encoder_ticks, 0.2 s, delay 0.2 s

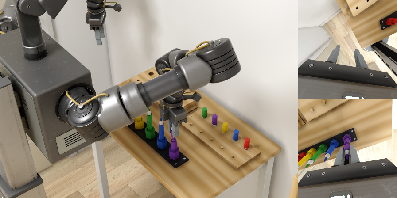R joints 113 26 -125 132 -59 0 -162, 399 -201 133, 0 0 -100, -14 -99 0, 18. L joints 124 48 -120 121 -75 17 117, 450 336 231, 1 0 -100, -68 -73 0, 45. Torso joints 715. Base. Camera -373 -1194 1316, 44 64 -64, 80 -59 -5
3329,2342,631,3545,1379,2050,201,18,3457,2595,686,3427,1191,2238,3375,45,715,0,0,2048

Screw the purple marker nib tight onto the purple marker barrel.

3298,2339,622,3532,1382,2022,201,12,3456,2594,686,3426,1191,2238,3375,45,715,0,0,2048
